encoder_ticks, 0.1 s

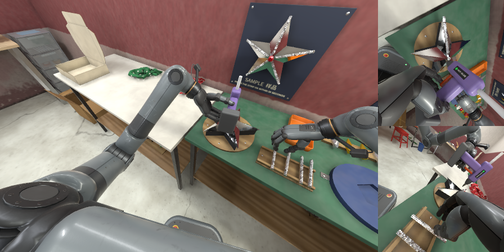R joints 10 77 -6 119 107 -73 -44, 471 -282 910, -1 1 -100, 26 97 1, 19, tips 16 29 123, 25 65 125, 6 64 124, -14 65 121. L joints 36 24 -16 113 85 -91 141, 518 -45 1032, -16 -99 3, -7 4 100, 38, tips 17 -22 124, 27 -87 125, 6 -67 125, -14 -67 121. Torso joints 592. Base. Camera 126 18 1344, 65 15 -75, 23 -97 0
2167,2924,1985,3398,3265,1221,1552,19,16,29,123,25,65,125,6,64,124,-14,65,121,2455,2321,1870,3335,3015,1012,3649,38,17,-22,124,27,-87,125,6,-67,125,-14,-67,121,592,0,0,2048

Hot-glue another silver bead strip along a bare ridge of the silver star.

2154,2902,1952,3386,3235,1233,1519,20,16,29,123,25,65,125,6,65,124,-14,64,121,2455,2321,1871,3338,3015,1012,3649,23,19,-36,121,29,-80,125,6,-55,121,-14,-68,121,592,0,0,2048
